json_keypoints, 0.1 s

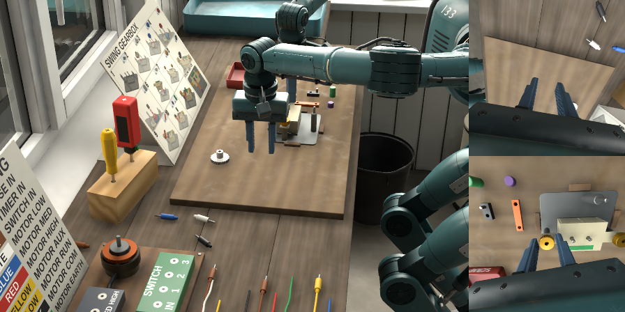R 469 -56 81, 0 0 -100, -19 98 0, 31. L 491 305 143, -1 0 -100, 100 0 -1, 32. Base. Camera 288 1635 973, 16 -83 -54, -98 -18 -2
{"right": {"points": [469.2, -56.0, 201.5, 474.2, -81.0, 81.4, 464.4, -30.7, 81.5]}, "left": {"points": [492.6, 304.0, 263.0, 517.0, 304.5, 142.7, 465.0, 304.6, 143.3]}, "base": [0.0, 0.0, 0.000]}

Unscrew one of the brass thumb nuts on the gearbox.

{"right": {"points": [469.1, -55.9, 201.4, 461.3, -80.2, 81.4, 477.1, -31.5, 81.4]}, "left": {"points": [492.6, 304.0, 263.1, 517.0, 304.5, 142.7, 465.0, 304.6, 143.4]}, "base": [-0.1, 0.0, 0.000]}
